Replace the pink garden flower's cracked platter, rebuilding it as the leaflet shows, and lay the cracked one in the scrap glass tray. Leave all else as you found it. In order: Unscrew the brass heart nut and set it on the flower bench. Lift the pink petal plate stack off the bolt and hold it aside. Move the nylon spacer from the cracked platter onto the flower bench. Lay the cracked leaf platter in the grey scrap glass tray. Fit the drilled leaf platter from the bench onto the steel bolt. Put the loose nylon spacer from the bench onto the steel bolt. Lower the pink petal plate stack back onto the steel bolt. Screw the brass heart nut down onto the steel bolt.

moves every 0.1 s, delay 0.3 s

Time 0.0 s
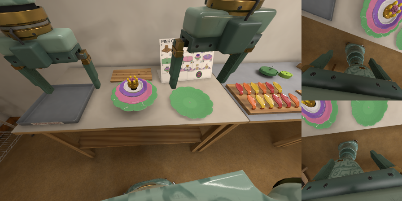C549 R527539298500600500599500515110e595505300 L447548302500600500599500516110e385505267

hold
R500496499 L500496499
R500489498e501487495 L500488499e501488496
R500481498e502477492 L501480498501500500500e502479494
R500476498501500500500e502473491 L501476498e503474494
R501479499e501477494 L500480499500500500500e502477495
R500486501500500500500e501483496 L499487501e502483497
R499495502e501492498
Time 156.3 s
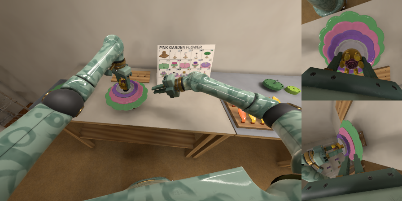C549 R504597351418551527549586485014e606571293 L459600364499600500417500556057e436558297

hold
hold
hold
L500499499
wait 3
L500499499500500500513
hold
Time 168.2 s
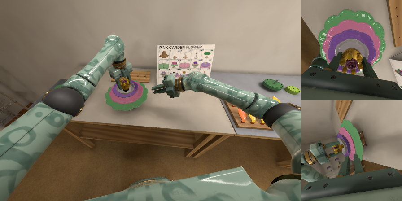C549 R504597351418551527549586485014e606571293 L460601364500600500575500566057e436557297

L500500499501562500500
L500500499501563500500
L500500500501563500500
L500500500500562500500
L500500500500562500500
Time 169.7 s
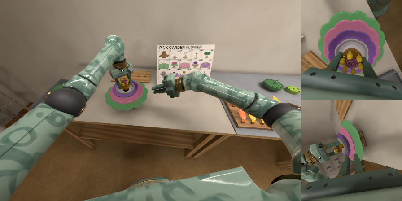C549 R504597351418551527549586485014e606571293 L460601364500600499412499452057e437558297

L500500500500556500500
L500500499500535500500
L500500499
L500500499500502499500
hold
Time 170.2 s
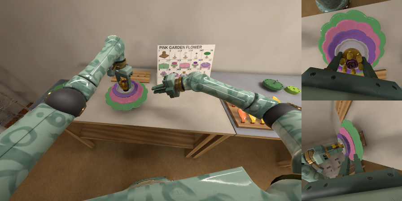C549 R504597351418551527549586485014e606571293 L460601364499600499416500554057e437558297

hold
L501500500500500500513
hold
hold
L499499499
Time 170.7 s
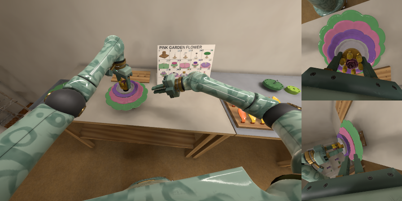C549 R504597351418551527549586485014e606571293 L460601364500600500417500556070e437558297

L499499499500495500500
L500500499500473500500e497498500
L500500500500451500500
L500499500500440499500
L500499499499437499500
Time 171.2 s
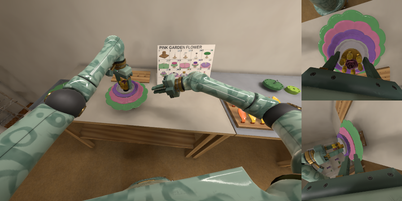C549 R504597351418551527549586485014e606571293 L460601364500600500414500551070e437558297

L500500499499437500500
L500500499499437500500
L501499499500438500500
L500499499500438500500
L500499500499437500500
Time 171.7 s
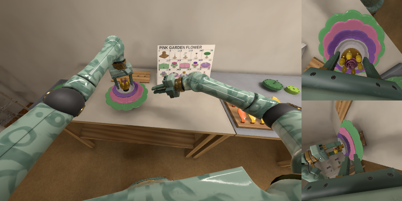C549 R504597351418551527549586485014e606571293 L460601365500600500415500448070e437557297

L500500500499437499500
L500499499500437500500
L500500499499438500500
L500499499499438500500
L500499499499438499500
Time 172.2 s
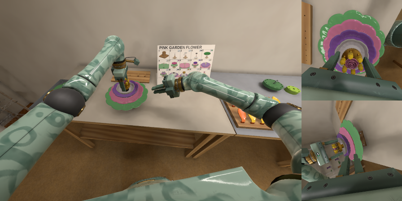C549 R504597351418551527549586485014e606571293 L460601364500600500521500402070e437558297

L500500499500437500500
L500500500500437500500
L500499500500438500500e497498501
L500499499499438499500
L500499499499437499500
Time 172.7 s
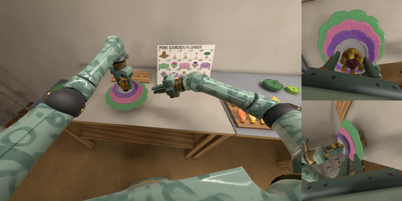C549 R504597351418551527549586485014e606571293 L460601364500600500594500466070e437558297

L500500499499437499500
L500500500500437500500
L499500500500438500500
L499499499499438500500
L500499499499443500500
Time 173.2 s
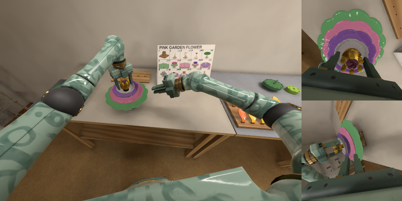C549 R504596351418551527549586485014e606571293 L460601364500600499572500569070e436557298

L500499499500465500500
L500499500500487500500
L500500499500498500500
hold
hold
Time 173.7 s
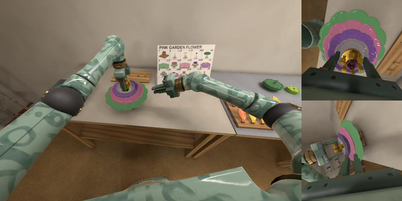C549 R504596351418551527549586485014e606571293 L460601364500600500494500600070e436557298

L500499500500500500478
hold
hold
hold
L500499499501506500500
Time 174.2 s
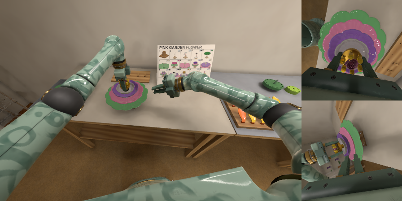C549 R504596351418551527549586485014e606571293 L460601364500600499493501600057e436557298

L500499499501528500500
L500499500501549500500
L500499500501560500500
L500499500501562500500
L500499500501563500500
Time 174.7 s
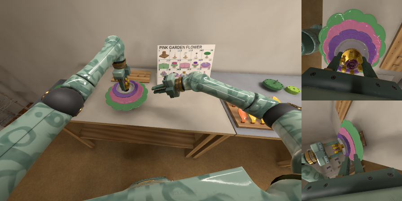C549 R504596351418551527549586485014e606571293 L460601364500600499529501596057e436557297

L500500500501562500500
L501500500501562500500
L501500500501563500500
L501500500501563499500
L500500499500563499500
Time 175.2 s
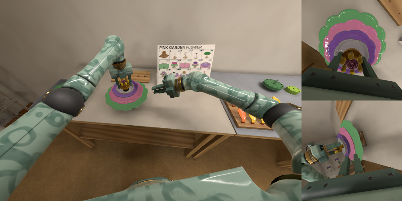C549 R504596351418551527549586485014e606571293 L460601364499600500596501527057e436557297

L501500499500562500500
L501500499500562500500
L500500499500563500500
L500500499500563499500
L500500499500562500500
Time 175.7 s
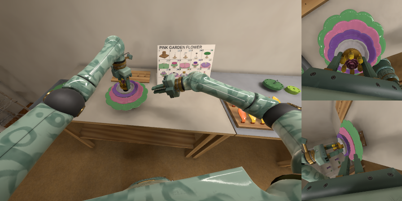C549 R504596351418551527549586485014e606571293 L460601364499600500557501418057e437558297

L500500499500562500500
L500500499500563500500
L500500499500563500500
L500500499501562500500
L500500499501562500500
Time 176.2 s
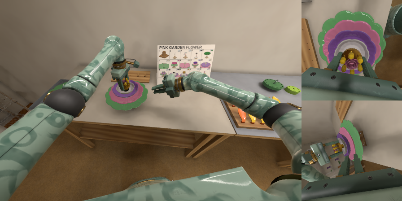C549 R504596351418551527549586485014e606571293 L460601364500600500461500408057e437558297

L500500500501563500500
L500500500501563500500
L500500500501563500500
L500500500501557500500
L500500500501535500500
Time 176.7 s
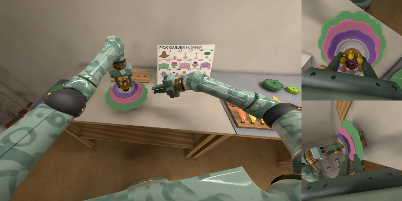C549 R504596351418551527549586485014e606571293 L460601364500600499400500495057e437558297

L500500499500513500500
hold
hold
L500500500500500500513
hold
